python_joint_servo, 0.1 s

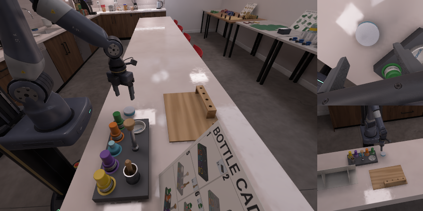R joints -14 20 112 -1 48 -47, 380 75 123, 1 -1 -100, 88 -48 1, 77. Torso joints 565. Base. Camera 527 -490 508, 2 77 -63, 100 -6 -4
arm.servo_j([-0.237, 0.347, 1.951, -0.014, 0.838, -0.822])
arm.gripper.move(0.077)
torso.move(0.565)
base.move(0.000, 0.000, 0.000)

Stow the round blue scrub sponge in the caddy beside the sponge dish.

arm.servo_j([-0.237, 0.467, 1.989, -0.002, 0.683, -0.840])
